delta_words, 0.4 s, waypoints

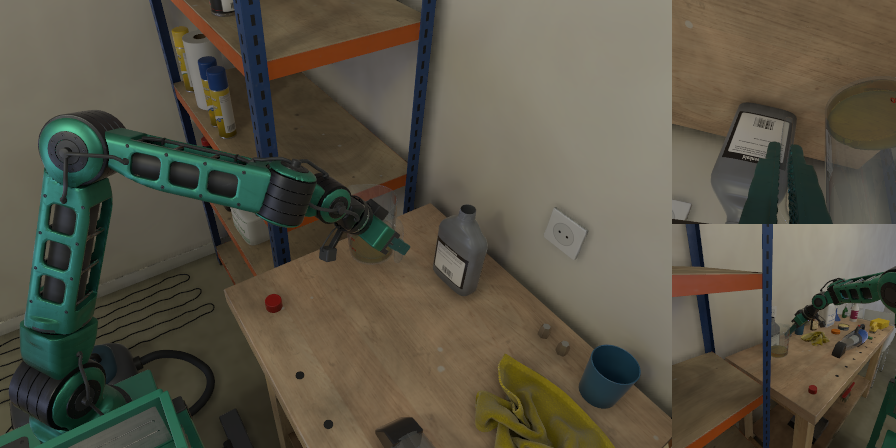R 119 756 751, 55 77 33, -58 6 81, 9. Camera 924, -1 68 74, 100 2 0

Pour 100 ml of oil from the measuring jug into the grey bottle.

R right 50 up 74 near 49 tipnear 10 ccw 2 tipright 8 close 9
